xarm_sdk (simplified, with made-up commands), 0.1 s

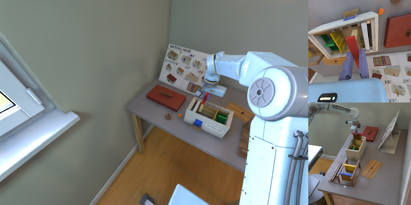R 557 270 178, 0 0 -100, 0 100 0, 15. Base. Camera 8 228 640, 59 38 -72, 54 -84 0
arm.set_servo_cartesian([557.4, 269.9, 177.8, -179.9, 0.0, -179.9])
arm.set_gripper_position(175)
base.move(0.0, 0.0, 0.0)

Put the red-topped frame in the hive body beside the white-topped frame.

arm.set_servo_cartesian([557.9, 269.0, 158.8, -180.0, 0.0, -179.9])
arm.set_gripper_position(111)
